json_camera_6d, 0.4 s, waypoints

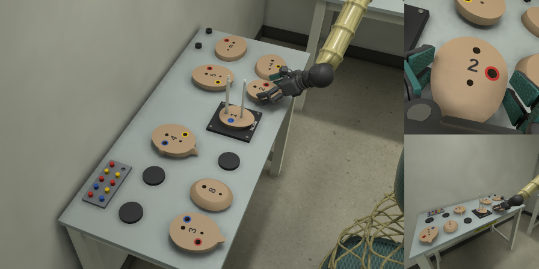R 241 -166 1657, -69 15 71, 48 -64 60, 106. Base. Camera 1932, 0 -68 -73
{"arm": {"position": [0.241, -0.166, 1.657], "rotation": [-0.543, -0.751, -0.376, 0.475, -0.644, 0.600], "gripper": 0.106}, "base": [0.000, 0.000, 0.000]}

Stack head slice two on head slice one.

{"arm": {"position": [0.241, -0.174, 1.649], "rotation": [-0.543, -0.751, -0.376, 0.475, -0.643, 0.600], "gripper": 0.096}, "base": [0.000, 0.000, 0.000]}
